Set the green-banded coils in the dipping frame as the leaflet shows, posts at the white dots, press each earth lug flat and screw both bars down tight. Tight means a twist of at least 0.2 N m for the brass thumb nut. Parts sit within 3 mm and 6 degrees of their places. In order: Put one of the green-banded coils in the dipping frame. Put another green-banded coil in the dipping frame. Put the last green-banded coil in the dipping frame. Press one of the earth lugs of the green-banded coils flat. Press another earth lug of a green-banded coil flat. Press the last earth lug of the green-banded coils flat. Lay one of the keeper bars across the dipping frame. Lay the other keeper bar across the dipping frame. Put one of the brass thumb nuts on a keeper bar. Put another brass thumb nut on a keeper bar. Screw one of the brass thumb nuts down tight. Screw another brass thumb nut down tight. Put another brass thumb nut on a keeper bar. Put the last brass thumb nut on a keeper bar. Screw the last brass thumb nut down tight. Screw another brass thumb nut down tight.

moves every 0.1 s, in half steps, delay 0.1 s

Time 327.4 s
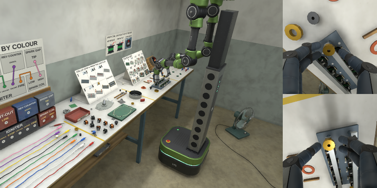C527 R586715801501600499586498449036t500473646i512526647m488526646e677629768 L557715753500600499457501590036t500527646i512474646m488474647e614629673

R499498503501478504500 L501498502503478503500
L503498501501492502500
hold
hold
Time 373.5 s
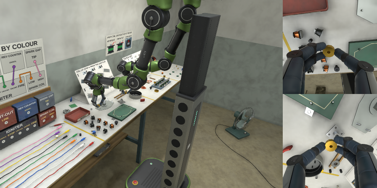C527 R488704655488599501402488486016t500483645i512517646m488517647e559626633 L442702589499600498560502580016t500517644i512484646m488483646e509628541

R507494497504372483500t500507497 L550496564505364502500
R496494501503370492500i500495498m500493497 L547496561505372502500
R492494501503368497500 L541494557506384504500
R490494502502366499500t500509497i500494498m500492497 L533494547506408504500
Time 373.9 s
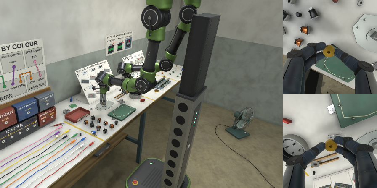C527 R489703654499600499439499421017t500483645i512517646m488517646e563627629 L451701600501600498484502599016t500517644i512484646m488483646e524629535

R488492502502366499500t500510497i500492498m500490497 L524494536506434504500
R486492503503366501500t500511496i500492497 L515496522503462503500
R486492503501366502500 Lt500492498i500508498
R488494502501368502500 Lt500494498i500506498m500506498
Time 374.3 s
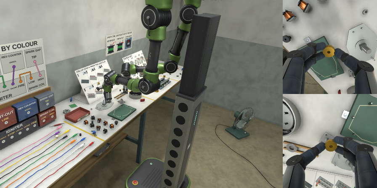C527 R487702654501600499498499400016t500483645i512516646m488517646e571628628 L454701605500600500452500588016t500517644i512484646m488483646e526629533

R488494502501370502500
R488492502501380504500
R488492502500396504500
R491494504500422504500
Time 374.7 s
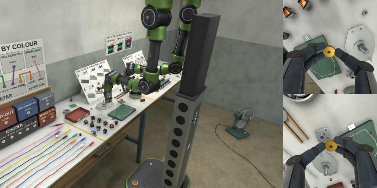C527 R485702655502600500563499422016t500483645i512516646m488517646e579629628 L454701606499600500449500586017t500518645i512484646m488484646e526629533

R494496502500448504500
R498498501501470502500
R500498500t500506498i500496498m500493497
hold
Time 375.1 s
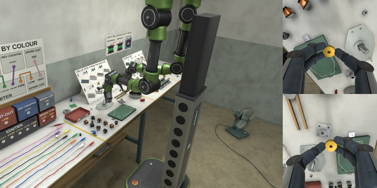C527 R484701655500600500586500449016t500483645i512516646m488517646e582629627 L454701606499600500449500586017t500518645i512484646m488484646e526629533

hold
Rt500507498i500495499m500493498
hold
hold
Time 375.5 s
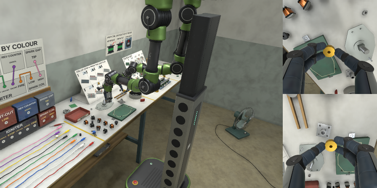C527 R484701655500600500587500451017t500483645i512517645m488517646e582629627 L454701606499600500449500586017t500518645i512484646m488484646e526629533

B500497500
B499492500
B498485500
L505498502 B497479500
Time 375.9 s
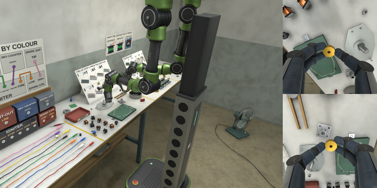C527 R485701656501600500587500451017t500483645i512517646m488517646e584629630 L455701607500600500449500586017t500518645i512484646m488484646e528629535

B497473500
B496467500
B495462500
B494457500
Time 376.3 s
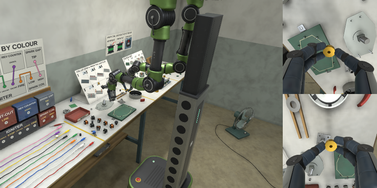C527 R491701664500600500587500451017t500483645i512517646m488517646e590629637 L462701615499600500449500586017t500518645i512484646m488484646e534629542

B494452500
B493447500
B493443500
B492439500
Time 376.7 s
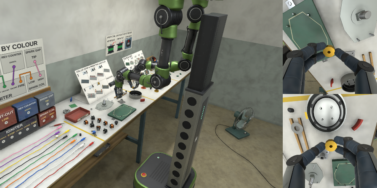C527 R504701679501600500587500451017t500483645i512517646m488517646e602629652 L474701630499600500449500586017t500518645i512484646m488484646e547629557

B492436500
B492433500
B492431500
B491429500
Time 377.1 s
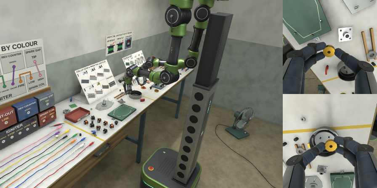C527 R521701700500600500587500451017t500483645i512517646m488517646e619629672 L491701650499600500449500586017t500518645i512484646m488484646e563629578

B490428500
B490427500
B491427500
B491427500
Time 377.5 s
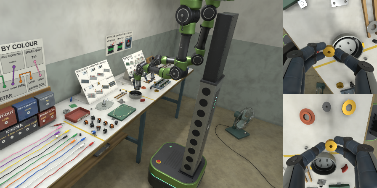C527 R542701726500600500587500451017t500483645i512517646m488517646e643629701 L513701676499600500449500586017t500518645i512484646m488484646e587629607

B491428500
B491430500
B491432500
B492434500
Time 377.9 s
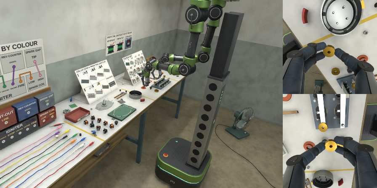C527 R559701747500600500587500451017t500483645i512517646m488517646e657629719 L530701697499600500449500586017t500518645i512484646m488484646e602629624

B492437500
B493440500
B493444500
B493448500
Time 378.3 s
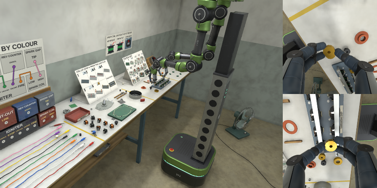C527 R578701770500600500587500451017t500483645i512517646m488517646e678629744 L549701720499600500449500586017t500518645i512484646m488484646e622629649

B494453500
B495458500
B496464500
B496470500
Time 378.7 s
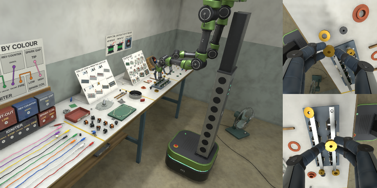C527 R589701783500600500587500451017t500483645i512517646m488517646e687629755 L560701733499600500449500586017t500518645i512484646m488484646e631629660

B496475500
B497481500
B498487500
B500493500
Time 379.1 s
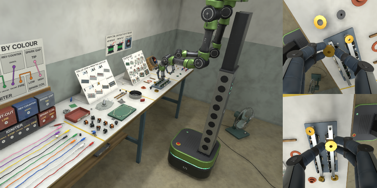C527 R596701791500600500587500451017t500483645i512517646m488517646e694629763 L567701742499600500449500586017t500518645i512484646m488484646e639629669

hold
hold
hold
hold
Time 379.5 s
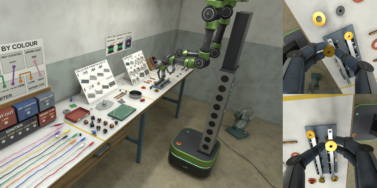C527 R597701793500600500587500451017t500483645i512517646m488517646e695629765 L568701743499600500449500586017t500518645i512484646m488484646e640629670

hold
hold
hold
hold
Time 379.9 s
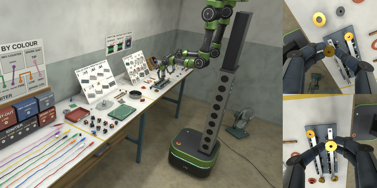C527 R597701792500600500587500451017t500483645i512517646m488517646e695629765 L568701743499600500449500586017t500518645i512484646m488484646e640629670

hold
R503508501503494503500 L503510501498496501500
R505516502508486505500 L505520502496494501500
R508528505512478508500 L507530506494490502500
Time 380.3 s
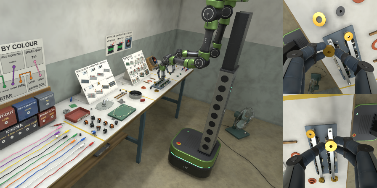C527 R597701793500600500587500451017t500483645i512517646m488517646e695629765 L568701743499600500449500586017t500518645i512484646m488484646e639629670

R509534507515474511500 L507536508494488502500
R509534507515474511500 L507534508494488502500
R508530505514478509500 L507530506494490502500
R505520502509484507500 L505520502
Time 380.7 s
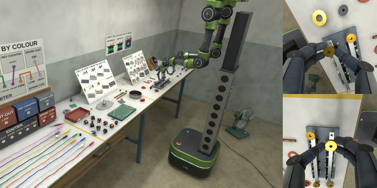C527 R598706794495600507593507463017t500483645i512517646m488517646e698629764 L569706744499600497444502583017t500518645i512484646m488484646e638629672

hold
hold
hold
hold
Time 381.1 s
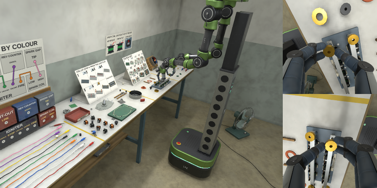C527 R598709794491599510595511470017t500483645i512517646m488517646e700629764 L569709744498600495442503581017t500518645i512484646m488484646e637629672

R503502501499502496500 L502500499
R501504502495504491500 L502502499
R501508502490506485500 L502506499
R498512501486508480500 L500510500500502500500
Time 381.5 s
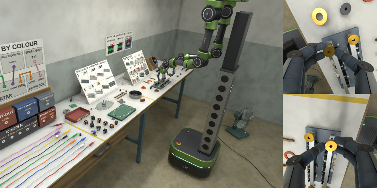C527 R598709794494599509595509469017t500483645i512517646m488517646e699629764 L569709744498600495442503581017t500518645i512484646m488484646e637629672

R498516501486508480500 L500514500
R498520501489508483500 L500518500498502501500
R500518500493506488500i500494498 L502518499
R500516500t500506498 L502516499
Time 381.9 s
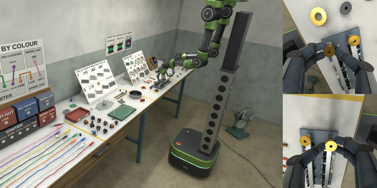C527 R598712795505600502593496464017t500483645i512517646m488517646e691629766 L569712745498600494443504582017t500518645i512484646m488484646e636629673

R502512499 L503512497
R502508499i500495498 L502508499
hold
hold
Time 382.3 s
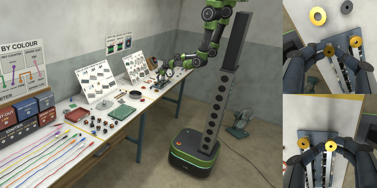C527 R598714795506600501593494463017t500483645i512516646m488517646e690629766 L569714745498600494443504582017t500518645i512484646m488484646e636629674

hold
hold
R502502499500526500500 L502502499500526500500
R504506500500554500500t500506499m500494498 L502506499500554500500t500495498i500505498m500505498
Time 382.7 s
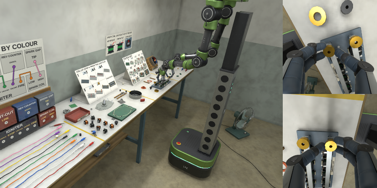C527 R598714795506600501593494463017t500482645i512516646m488517646e690629766 L569714745498600494443504582017t500518645i512484646m488484646e636629674

R504506500500586500500t500505499i500496499 L502506499500586500500i500504499
R504504500500606500500i500497499m500495499 L502502499502604499500
R505502502502622499500m500495498 L502500499502622499500t500493498i500505499
R505502502502638499500t500507498i500497499 L502500499502638499500t500492498
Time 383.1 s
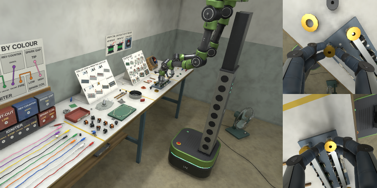C527 R598715795507600497569494428017t500482645i512516646m488516646e687628767 L569715745496600494483505598017t500519645i512484646m488484645e635629675

R505502502504650499500t500508497m500494498 L502500499502650499500
R504502500504658499500i500496499 L502500499502658499500
R504500500504660499500 L502500499502660499500t500493498
R506500498502662499500 L502500499501662497500
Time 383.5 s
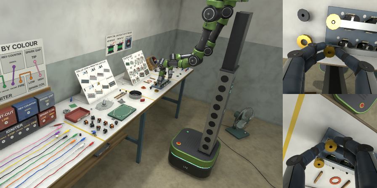C527 R599715795502600494486494401017t500483645i512516646m488517646e674626768 L569715745492600500566505575017t500518645i512484647m488484645e625628681

R506500498501662497500 L499498498501662497500
R506500498501662497500 L499498498499662496500
R504500499499662496500 L499498498497662497500
R503500497499662498500 L500498500497662499500
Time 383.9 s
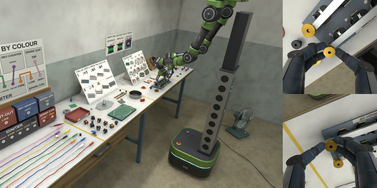C527 R599715795497600495422494437017t500483645i512516646m488517646e665623770 L569715744495600506599505510017t500518645i512485647m488484645e618625688

R503500497499662498500 L500498500497662499500
R503500497499662498500 L500498500497662499500
R501500497497662499500 L498498501496662500500
R501500497496662500500 L498498501496662501500
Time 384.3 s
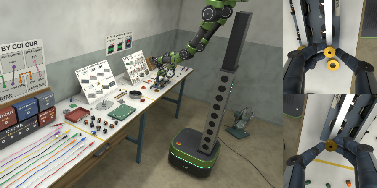C527 R599715794494600500402494518017t500483645i512516646m488517646e659620775 L569715744501600508572505431017t500519645i512485646m488484645e612622697

R499500498496662501500 L498498501497662503500
R499500498498664501500 L500498500497662503500
R499500498498664501500 L501500502497662503500m500503500
R500500500499664503500 L499500503497662503500
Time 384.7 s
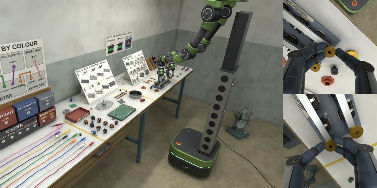C527 R599715794496600505450494586017t500482645i512516646m488516646e664622777 L569715744506600505495505400017t500519645i512485647m488485645e615622699

R498500501497664503500 L499500503499662503500
R498500501500664504500 L501500502500662504500
R498500501500664504500 L501500502500662504500
R501500502500664504500 L501500502501662504500
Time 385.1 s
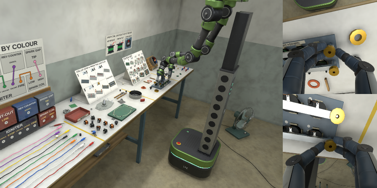C527 R598715794502600507543493590017t500482645i512515646m488516646e678627773 L569715744507600498415505448017t500519645i512485647m488485646e626627689

R501500502500658504500 L501498502501658504500
R501500502500648504500 L503498501501648504500
R501500502502636506500 L503500501502636506500
R501500502502620506500 L503500501504618505500
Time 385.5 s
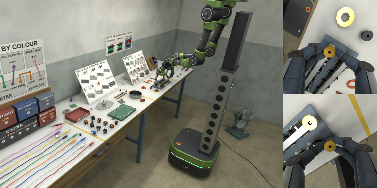C527 R598715794507600505592492539017t500481645i512515646m488515646e686628769 L569715744505600493402506517017t500519645i512485647m488484646e631628681

R501500502502600506500 L501500502503600503500
R501500502502570506500 L501498502503570503500
R501500502501540504500 L501498502503542503500
hold
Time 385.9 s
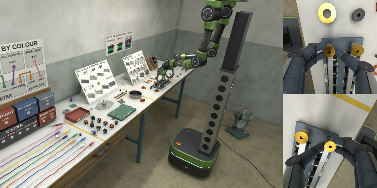C527 R598715794507600502599494488017t500481645i512515646m488516646e689629767 L569715745500600493423504563017t500518645i512484647m488484646e635629676

Lt500495498i500503498m500502499
hold
Lt500496499
Rt500507498i500498499m500495498 Li500504499
R502498499498500505500t500503499i500499499m500498499 L502498499504500500500t500499500i500502500m500501500
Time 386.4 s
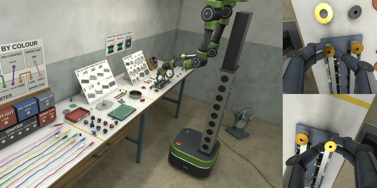C527 R598715795506600502598494484017t500482645i512516646m488516646e690629767 L569715745499600494426503567018t500518645i512483646m488483646e635629675

R504496499495498510500t500499500i500501500m500501500 L500496500510496498500t500501500i500499500m500499500
R504494499495474510500t500498500i500501500m500502500 L502494499512474498500t500502500i500498500m500498500
R504494499497444508500t500497500i500503500m500503500 L502494499508446499500t500503500i500497500m500497500
R501494497498416505500t500496500i500504500m500504500 L502494499504420500500t500504500i500496500m500496500
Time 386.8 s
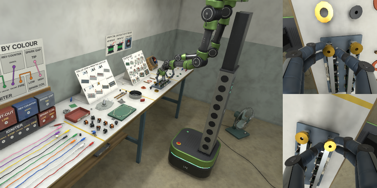C527 R598715794502600500599498489021t500479645i512517646m488518646e691629766 L569715745500600498422501563021t500520645i512481647m488481646e636629674

R501496497497390503500t500493500i500507500m500507500 L499496498503396501500t500506500i500493500m500494500
R499498498497370503500t500493500i500506501 L497498499501378502500
R497498499499354503500t500497500i500505501 L497498499501364502500m500496500
R497496499497344503500 L497498499499354503500
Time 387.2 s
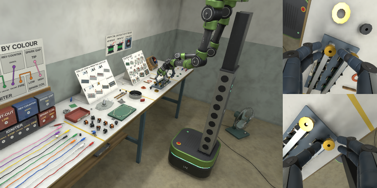C527 R599715794502600501589498545034t500472645i512524646m488524646e689629768 L569715744502600500401502513033t500525645i512475647m488476646e635629676

R497496499496340501500t500501500 L500496500499350503500t500501501
R499496498496338501500 L499496498497346503500
R501496497497338499500 L501496497496346501500t500501500
R503496497497338499500 L501498497498346501500
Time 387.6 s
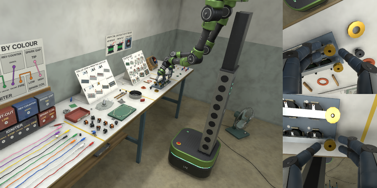C527 R598715794499600501514499599035t500473645i512525647m488525646e673625776 L569715744500600501428501430036t500527646i512474647m488474646e626627689

R504496499499338496500 L503498497497348499500
R506496498499336496500 L505498496497348499500
R506496500500336496500 L506496498499348496500
R506496500500336496500 L506496498499346496500
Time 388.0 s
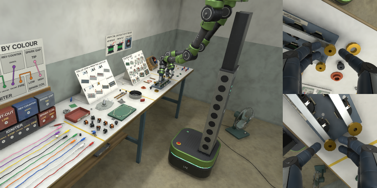C527 R599715794499600500442499582035t500473645i512525647m488525646e663621779 L569715744499600501491501400036t500527645i512474647m488474646e620623697

R504496500501338497500 L506496498500346496500
R503496501501338497500 L506496498500348496500
R503496501501338497500 L506498498501348497500
R503496501503338497500 L504496500501348497500
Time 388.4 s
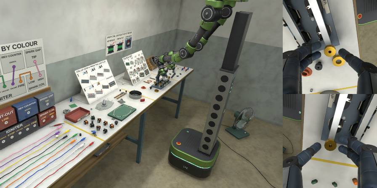C527 R599715794499600499400499509035t500473645i512525647m488525646e656619776 L569715744499600500567501425036t500527645i512474647m488474646e612620701

R503498501504336499500 L504498500501348497500
R503498501502336499500 L503496501501346497500
R503498501502336499500 L503498501501346497500
R501496502503338501500 L503498501501346497500
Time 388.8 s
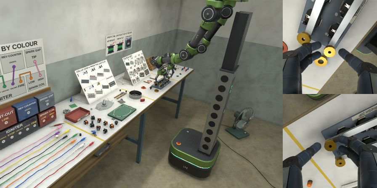C527 R599715794500600498429499430035t500473645i512525647m488525646e662622770 L569714745499600500600501497036t500527645i512474647m488474646e612622695

R501496502503338501500 L503498501502348499500
R501498502503338501500 L503498501502348499500
R501498502503338503500 L503498501502350499500
R500498500501340504500 L502498499503350501500
